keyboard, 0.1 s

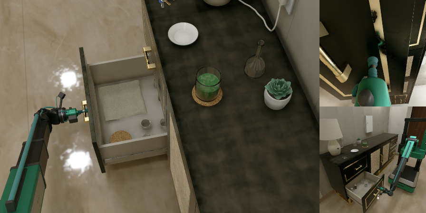R -345 1624 1030, 98 0 20, 0 -100 0, 40. Camera 1989, -2 84 54, 100 2 0

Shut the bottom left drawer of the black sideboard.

> d6 w2
